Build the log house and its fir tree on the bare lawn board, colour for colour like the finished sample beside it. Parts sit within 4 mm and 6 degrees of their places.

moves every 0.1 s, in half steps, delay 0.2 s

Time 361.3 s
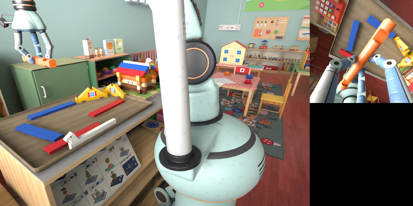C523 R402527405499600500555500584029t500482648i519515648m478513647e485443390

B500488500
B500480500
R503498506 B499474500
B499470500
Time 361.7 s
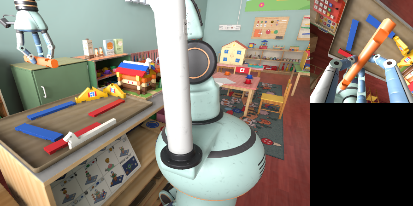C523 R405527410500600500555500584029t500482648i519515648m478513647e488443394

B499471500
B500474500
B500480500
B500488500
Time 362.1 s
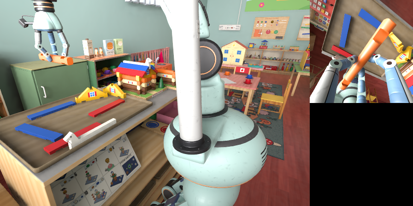C523 R412527419499600500555500584029t500482648i519515648m478513647e495443404

hold
hold
B500500500
B500498500
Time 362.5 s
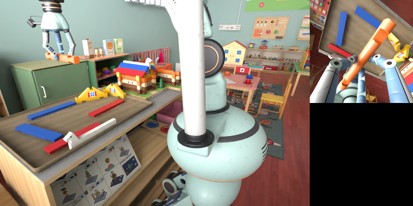C523 R413527421499600500555500584029t500482648i519515648m478513647e497443407

B500497500
B500497500
B500496500
B500496500
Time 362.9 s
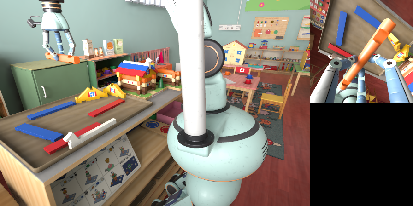C523 R414527422499600500555500584029t500482648i519515648m478513647e497443407

B500495500
B500495500
B500494500
B500494500
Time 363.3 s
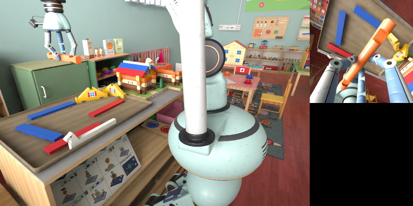C523 R415527424499600500555500584029t500482648i519515648m478513647e498443409

B499493499
B499492499
B500492500
B500492501
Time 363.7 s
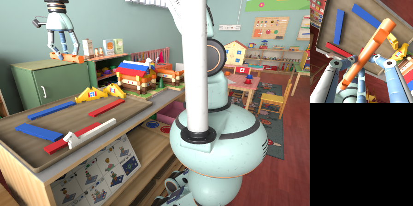C523 R417527426500600500555500584029t500482648i519515648m478513647e500443412

B500492500
B500491500
B500491500
B500490500
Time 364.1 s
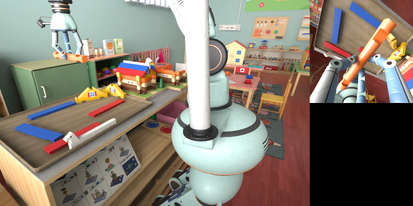C523 R419527430499600500555500584029t500482648i519515648m478513647e502443415

B500490500
B500490500
B500490500
B500489500
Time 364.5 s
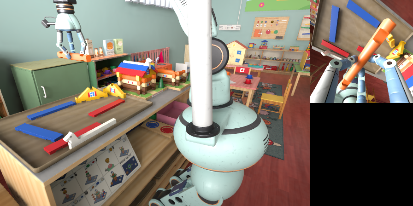C523 R421527433499600500555500584029t500482648i519515648m478513647e505443418

B499489500
B499489500
B500490500
B500490500
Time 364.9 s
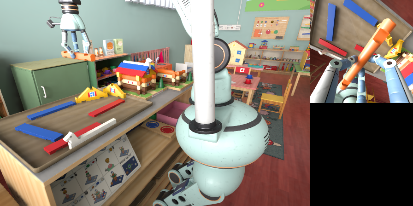C523 R424527437499600500555500584029t500482648i519515648m478513647e508443422

B500489500
B500489500
B500489500
B500489499
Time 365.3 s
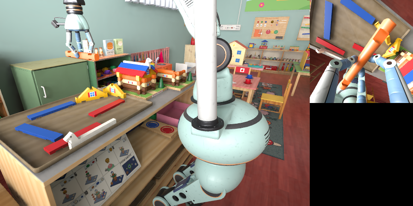C523 R426527441499600500555500584029t500482648i519515648m478513647e510443426

B500490499
B500490500
B500490500
B499490500
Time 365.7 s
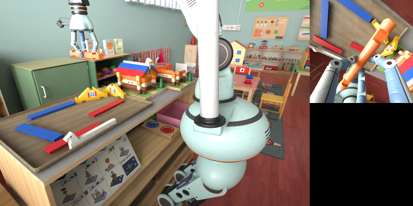C523 R429527445499600500555500584029t500482648i519515648m478513647e513443430

B499490500
B500491500
B500491500
B500492500
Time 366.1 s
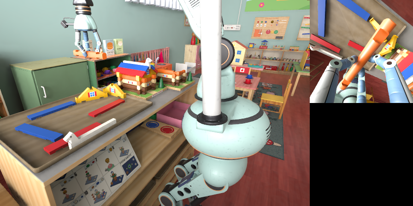C523 R432527448499600500555500584029t500482648i519515648m478513647e515443434

B500492500
B500493500
B500493500
B500493500
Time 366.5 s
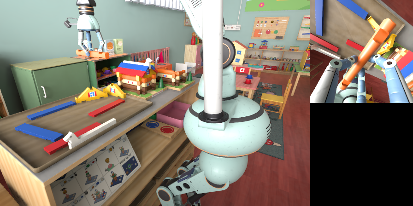C523 R434527451499600500555500584029t500482648i519515648m478513647e517443436

B500494500
B500495500
B500495500
B500495500
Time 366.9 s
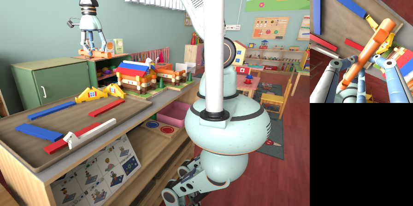C523 R435527454499600500555500584029t500482648i519515648m478513647e519443439

B500496500
B500497500
B500498500
B500498500
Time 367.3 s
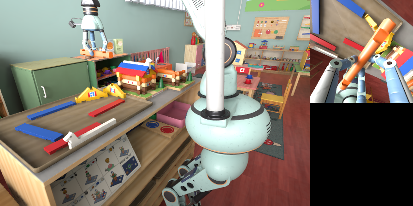C523 R436527455499600500555500584029t500482648i519515648m478513647e520443440

hold
hold
B500497500
B500491500
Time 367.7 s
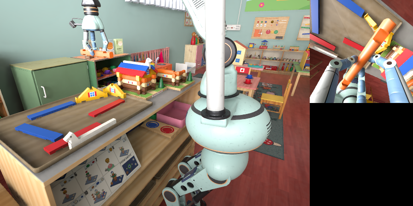C523 R436527456499600500555500584029t500482648i519515648m478513647e520443441

B499484500
B499478500
B500475500
B500477500
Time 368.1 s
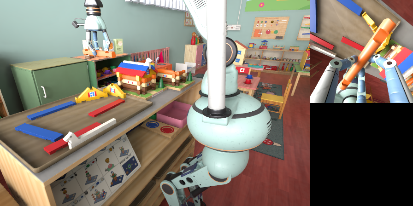C523 R440527461500600500555500584029t500482648i519515648m478513647e523443446

B500485500
hold
hold
hold
